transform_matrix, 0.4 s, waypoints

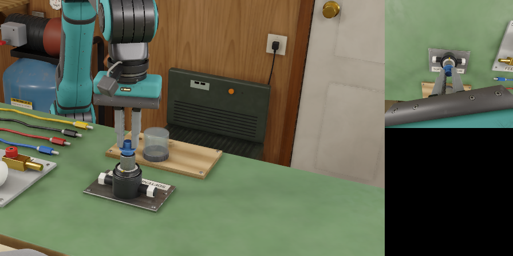R 896 -94 114, 0 0 -100, -47 -88 -1, 15. Camera 1758 -391 566, -81 40 -42, 42 91 6
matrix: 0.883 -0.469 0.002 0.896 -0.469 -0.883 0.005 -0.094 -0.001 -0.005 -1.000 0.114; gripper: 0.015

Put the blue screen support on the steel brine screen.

matrix: 0.883 -0.470 0.002 0.896 -0.470 -0.883 0.007 -0.094 -0.001 -0.007 -1.000 0.105; gripper: 0.000
